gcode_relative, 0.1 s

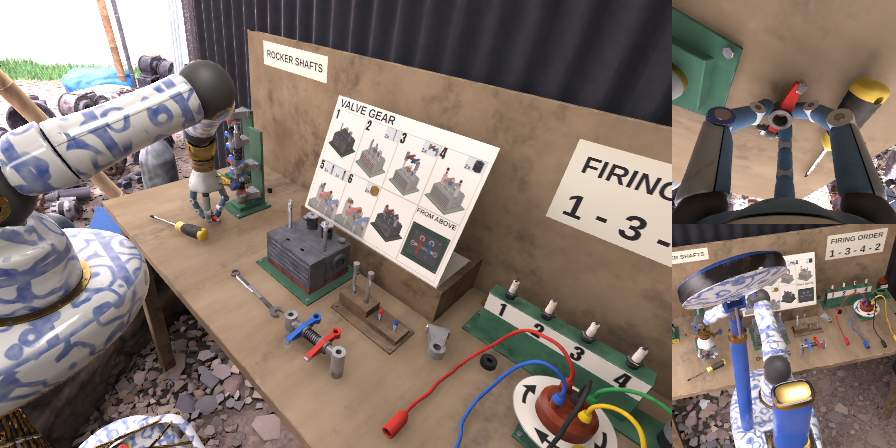R 481 266 21, 0 0 -100, -100 -1 0, 21, tips 0 -22 146, 13 9 144, -15 10 145. Base. Camera 85 -620 609, 61 58 -54, 72 -69 7

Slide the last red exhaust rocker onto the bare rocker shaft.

G91 G1 X0.1 Y0.1 Z20.2 A0.0 B0.0 C-5.0 S6.5
M100 (index) 0.1 -1.0 0.1
M100 (middle) -1.0 -1.1 0.0
